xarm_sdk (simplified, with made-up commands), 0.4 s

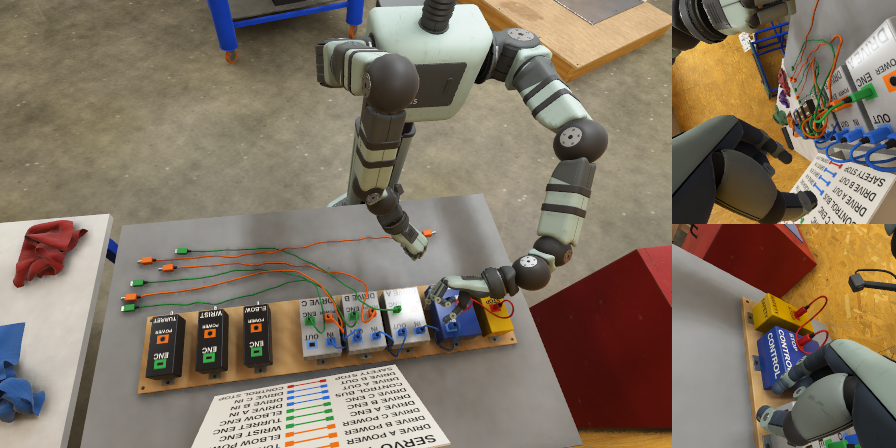R 431 -52 944, 1 9 -100, 67 74 7, 7, tips 13 25 103, 13 53 104, 6 37 62, -8 34 55. L 616 -56 1027, 58 -59 -57, 67 74 -9, 20, tips 12 -17 105, 12 -62 105, 5 -36 62, -8 -34 55. Base. Camera 793 -331 1778, -48 10 -87, 13 99 4
right.set_servo_cartesian([431.1, -52.4, 943.6, 175.8, -2.9, 137.8])
right.set_gripper_position(76)
right.move_thumb(12.8, 24.9, 103.4)
right.move_index(13.4, 52.7, 104.0)
right.move_middle(5.6, 36.9, 61.9)
right.move_ring(-8.2, 33.6, 54.7)
left.set_servo_cartesian([616.1, -56.0, 1027.3, -171.5, 54.9, 145.0])
left.set_gripper_position(208)
left.move_thumb(12.1, -16.8, 104.6)
left.move_index(12.5, -61.9, 105.3)
left.move_middle(5.5, -36.4, 62.2)
left.move_ring(-8.3, -34.0, 55.1)
base.move(0.0, 0.0, 0.0)

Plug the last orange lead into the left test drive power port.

right.set_servo_cartesian([370.7, -16.5, 915.1, 176.6, -27.5, 116.1])
right.set_gripper_position(163)
right.move_thumb(12.2, 19.8, 105.2)
right.move_index(12.6, 58.9, 105.6)
right.move_middle(5.5, 37.1, 62.0)
right.move_ring(-8.2, 33.8, 55.6)
left.set_servo_cartesian([616.4, -56.4, 1026.7, -171.5, 54.8, 144.9])
left.set_gripper_position(207)
left.move_thumb(12.0, -16.9, 104.6)
left.move_index(12.4, -61.7, 105.3)
left.move_middle(5.5, -36.4, 62.4)
left.move_ring(-8.3, -34.0, 55.2)
base.move(0.0, -0.1, 0.0)
